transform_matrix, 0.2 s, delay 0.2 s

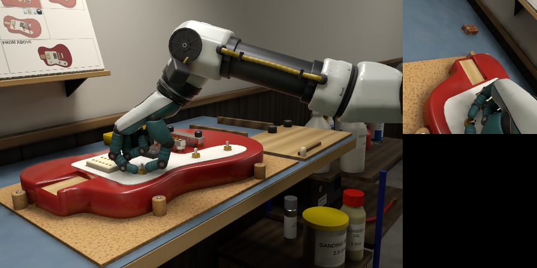R 613 -159 51, 0 1 -100, 99 15 0, 3, tips 14 34 106, 18 59 109, 7 45 63, -10 43 56, -22 42 51. Base. Camera 343 369 258, 29 -93 -24, -96 -29 -4
matrix: -0.147 0.989 0.002 0.613 0.989 0.147 0.008 -0.159 0.008 0.003 -1.000 0.051; gripper: 0.003; thumb: 0.014 0.034 0.106; index: 0.018 0.059 0.109; middle: 0.007 0.045 0.063; ring: -0.010 0.043 0.056; little: -0.022 0.042 0.051
base: 0.000 0.000 0.000

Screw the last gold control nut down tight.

matrix: -0.144 0.990 0.002 0.612 0.989 0.144 0.008 -0.158 0.008 0.003 -1.000 0.052; gripper: 0.009; thumb: 0.014 0.029 0.107; index: 0.018 0.063 0.109; little: -0.021 0.041 0.052
